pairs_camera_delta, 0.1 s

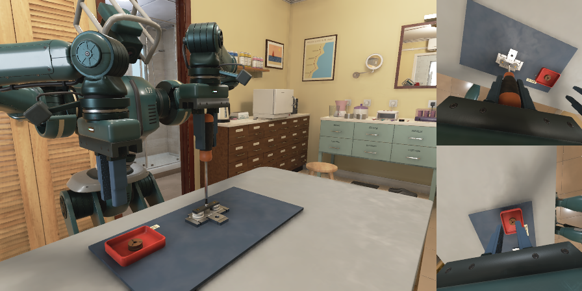R -166 78 411, 0 98 20, -75 -13 65, 26. L -26 -7 555, 1 98 18, -58 15 -80, 29. Base. Camera 279, 0 -98 -19

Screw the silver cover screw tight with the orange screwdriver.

R: position x=+0 y=+1 z=+0 | L: position x=-1 y=+5 z=+1 rotation rx=+0.5 ry=+29.5 rz=+5.5 grip=-29 | base forward=+0 left=+0 turn_left=+0.0
